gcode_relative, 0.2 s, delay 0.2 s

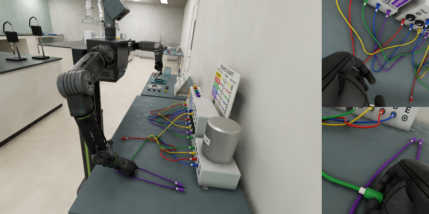R 271 -441 -2, 3 45 -89, 100 -7 0, 2, tips 14 28 89, 15 50 90, 6 36 60, -8 34 54, -18 33 49. L 327 245 366, -26 -91 -32, -43 -18 88, 11, tips 14 -23 91, 14 -56 92, 6 -37 62, -9 -33 55, -18 -33 50. Base. Camera 407 -1061 628, -1 91 -41, 99 6 9

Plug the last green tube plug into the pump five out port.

T1 G91 G1 X0.0 Y0.0 Z0.0 A0.0 B0.0 C0.0 S0.0
T1 M100 (thumb) -0.8 1.3 -0.9
T1 M100 (middle) 0.0 0.1 -1.7
T1 M100 (ring) 0.1 -0.1 -1.3
T2 G91 G1 X0.0 Y0.0 Z0.0 A0.0 B0.0 C0.0 S11.7
